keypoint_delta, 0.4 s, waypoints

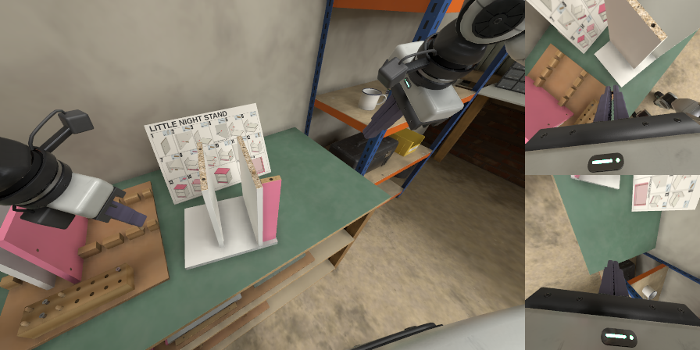R 249 229 387, 2 87 49, -19 -47 86, 0. L -258 331 221, 8 94 33, 97 0 -25, 6. Base. Head -15 43. Camera 591, 0 69 73, 100 0 0

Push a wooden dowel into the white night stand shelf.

R500500500501503496499498504 L588434559493500503504500499 B500500500
